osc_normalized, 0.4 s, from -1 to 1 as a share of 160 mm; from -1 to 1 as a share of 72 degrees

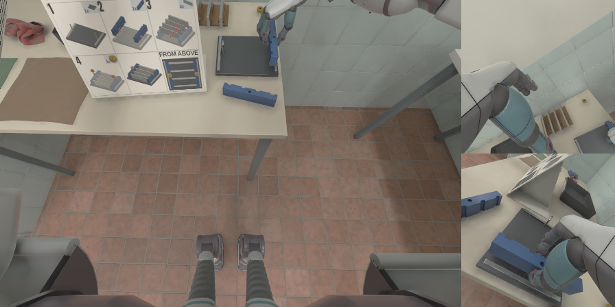R 824 -159 73, -2 0 -100, 3 100 0, 19, tips 22 40 153, 30 79 155, 6 80 155. L 866 0 586, 0 0 -100, -100 0 0, 119, tips 22 14 152, 30 -130 154, 6 -130 154. Base. Head 0 69. Camera 183 0 554, 36 0 -93, 0 -100 0

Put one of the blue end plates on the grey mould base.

[0.001, -0.003, -0.098, 0.000, 0.000, 0.000, 0.93, 0.000, 0.000, 0.000, 0.000, 0.000, 0.000, 0.000, 0.000, 0.000, 0.000, 0.000, 0.000, 0.000, 0.000, 0.000, -1.00, 0.000, 0.000, 0.000, 0.000, 0.000, 0.000, 0.000, 0.000, 0.000, 0.000, 0.000, 0.000, 0.000, 0.000]
